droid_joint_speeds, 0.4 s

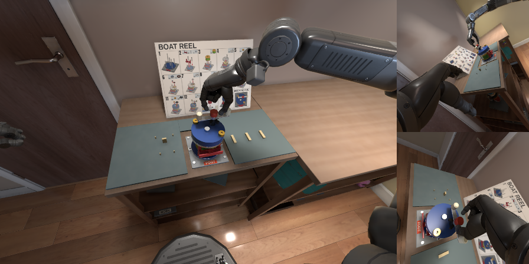R joints 129 55 -105 112 107 -56 3, 474 -151 177, 0 0 -100, 61 79 0, 18, tips 15 24 124, 15 71 126, 7 44 74, -10 41 66, -22 39 59. L joints 89 100 -72 108 154 -62 -68, 388 345 187, 21 -45 -86, -37 78 -50, 96, tips 15 12 123, 21 -106 124, 4 -106 125, -13 -107 122, -28 -104 102. Torso joints 183. Base. Head -13 40. Camera 155 -18 462, 63 -17 -75, -22 -97 4

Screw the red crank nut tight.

[-0.57, -0.38, 0.56, -0.86, 0.88, -1.01, -2.29, 0.81, 0.000, 0.000, 0.000, 0.000, 0.000, 0.000, 0.000, 0.000, 0.000, 0.000, 0.000, 0.000, 0.000, 0.000, 0.000, 0.00, 0.00, 0.00, 0.00, 0.00, 0.00, 0.00, 0.00, 0.000, 0.000, 0.000, 0.000, 0.000, 0.000, 0.000, 0.000, 0.000, 0.000, 0.000, 0.000, 0.000, 0.000, 0.000, 0.000, 0.000, 0.000, 0.000, 0.00, 0.00]
